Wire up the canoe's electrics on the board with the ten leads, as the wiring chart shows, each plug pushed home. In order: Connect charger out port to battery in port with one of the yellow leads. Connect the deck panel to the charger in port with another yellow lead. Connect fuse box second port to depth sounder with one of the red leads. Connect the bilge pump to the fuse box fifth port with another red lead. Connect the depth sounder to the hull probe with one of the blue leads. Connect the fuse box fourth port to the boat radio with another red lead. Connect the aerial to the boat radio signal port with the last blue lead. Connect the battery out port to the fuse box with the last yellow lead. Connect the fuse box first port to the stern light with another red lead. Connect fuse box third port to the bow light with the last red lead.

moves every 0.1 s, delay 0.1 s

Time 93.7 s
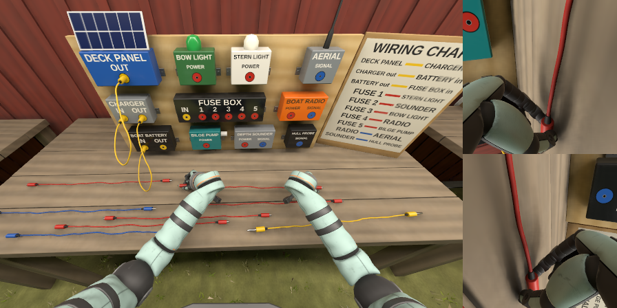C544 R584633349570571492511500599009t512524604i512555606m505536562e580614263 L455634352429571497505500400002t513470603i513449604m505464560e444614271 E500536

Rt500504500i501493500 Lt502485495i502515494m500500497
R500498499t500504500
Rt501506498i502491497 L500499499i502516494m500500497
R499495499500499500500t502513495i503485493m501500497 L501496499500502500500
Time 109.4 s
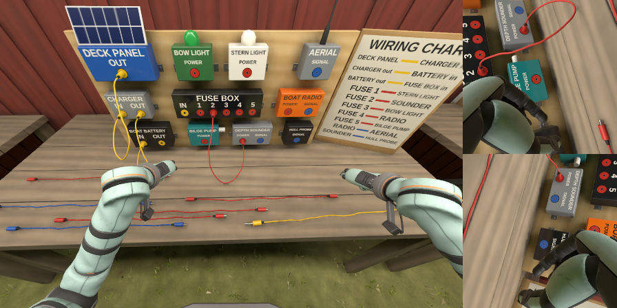C544 R594598330550570550429501571011t512522605i513557605m506536562e623593232 L447598338451571550429500430012t513478604i513443606m506463562e417613260 E500536

B480490500
hold
hold
hold
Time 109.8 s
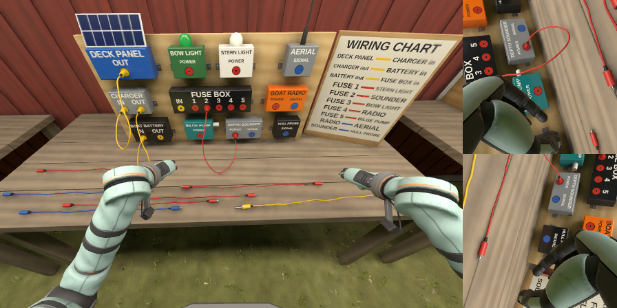C543 R593598333550570551429499570011t512522605i513557605m506536562e620593239 L446597341450570551429500430012t513478604i513443606m506463562e414614266 E500536

hold
hold
hold
hold
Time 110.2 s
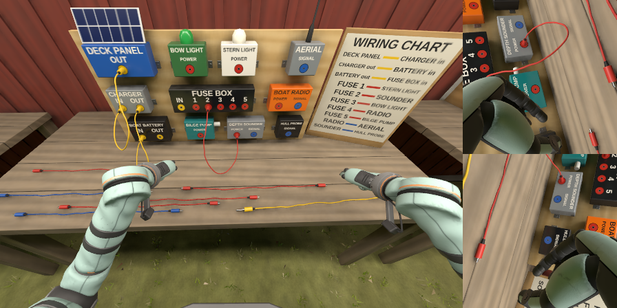C544 R593598331550570550429500570011t512522605i513557605m506536562e621593235 L446598340450571550429500430012t513478604i513443606m506463562e415613262 E500536

hold
hold
hold
R499500500500502500500 L501500499500498500500
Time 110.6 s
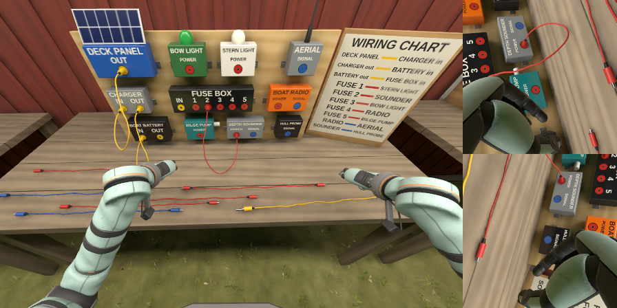C544 R593598331550570550429500570011t512522605i513557605m506536562e621593235 L446598340450571550429499430012t513478604i513443606m506463562e415613262 E500536

R498504502500504500500 L503504500500495500500
R497509507500507500500 L505509503500491500500
R496513511500511500500 L506513506500488500500
R495517514500513500500 L508517507501485500500
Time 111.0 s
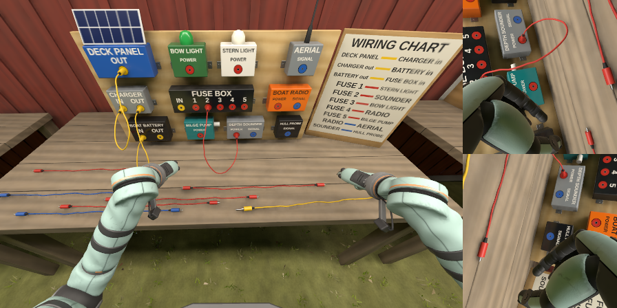C544 R593601333553571547434500575011t512522605i513557605m506536562e619596238 L448600341446571546435499424012t513478604i513443606m506463562e418615263 E500536

R494518515500515500500 L510519507501482500500
R494519515500516500500 L510519507500481500500
R494519515500516500500 L510520507500481500500e521500508
R494519516500516499500 L510520508500482500500e513495513
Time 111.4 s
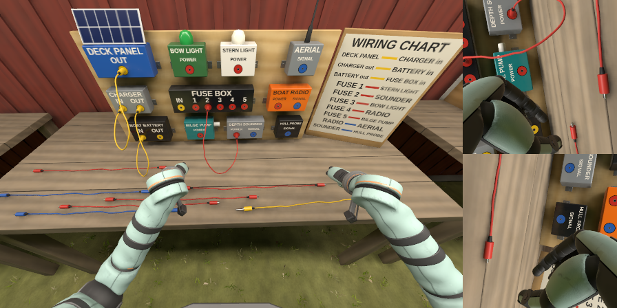C544 R591609340562571534452500588011t512522605i513557605m506536562e609605246 L451609344436571530456499410012t513478604i513443606m506463562e429617264 E500536

R494519516501516499500 L509520508501482500500e512493515
R494519516501515500500 L509520508501482499500e519495513
R495519515500515500500 L509520508500482499500e525496510
R495519513500513500500 L508519506500485500500
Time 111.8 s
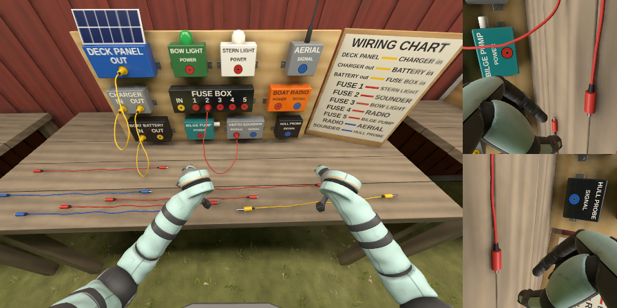C544 R590619347568571518474500597011t512522605i513557605m506536562e596611255 L456619347430570512484500401012t513478604i513443606m506463562e437615269 E500536

R496518510500510500500 L506518505500488500500
R497517506500507500500 L504517503500492499500
R498515503501504500500 L502515501501495499500
R499513501501502500500 L500513500
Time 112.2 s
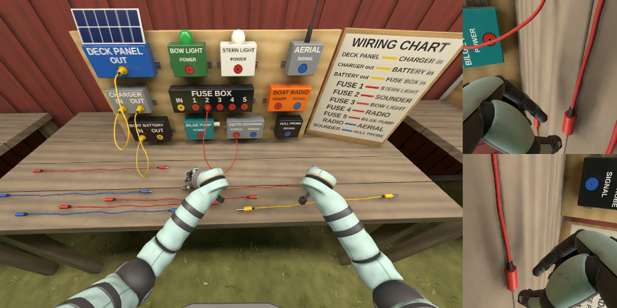C544 R588628351571571506491501600011t512522605i513557605m506536562e588613260 L459628349429570497503500400012t513478604i513443606m506463562e445613271 E500536

R499511499 L500511499
R499507499 L499508499
R499504499 L499504499500500500500
L499501499
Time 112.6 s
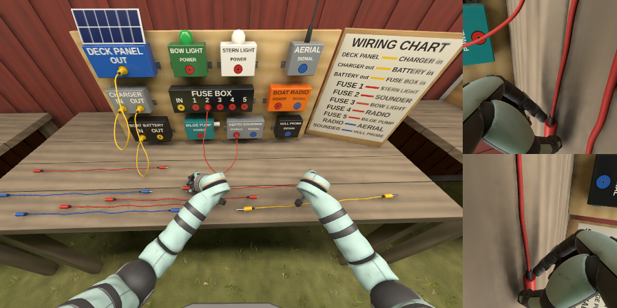C544 R588633352571571505493500600011t512522605i513557605m506536562e587613259 L459633349429571497505500400012t513478604i513443606m506463562e445614270 E500536

Lt500501501
Rt502499500
hold
Rt502503500i501498500 Lt501498500i501505499
R500499499t501505500i500496500 L499499499t501495500i501507500
